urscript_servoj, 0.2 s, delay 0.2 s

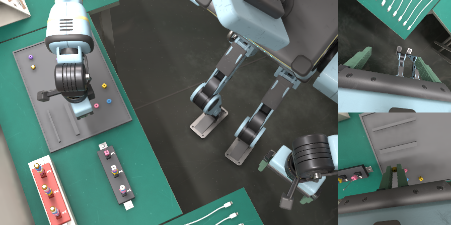R joints 136 44 -112 91 -79 78 -111, 565 -271 877, 0 0 -100, -42 -91 0, 13. L joints 7 133 40 115 128 -81 45, 426 284 1056, 0 0 -100, 0 -100 0, 110. Torso joints 354. Base. Camera 833 216 2099, -32 -22 -92, -64 76 4
servoj([2.3688, 0.7623, -1.9511, 1.5920, -1.3864, 1.3691, -1.9330]) # right
rq_move(225) # right
servoj([0.1150, 2.3157, 0.6905, 2.0005, 2.2331, -1.4135, 0.7865]) # left
rq_move(0) # left
set_torso([0.354])
set_base([0.000, 0.000, 0.0000])

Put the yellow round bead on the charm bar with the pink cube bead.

servoj([2.4038, 0.5136, -1.9153, 1.4139, -1.2885, 1.4188, -1.8737]) # right
rq_move(230) # right
servoj([0.1227, 2.3162, 0.6943, 1.9959, 2.2383, -1.4210, 0.7847]) # left
set_torso([0.350])
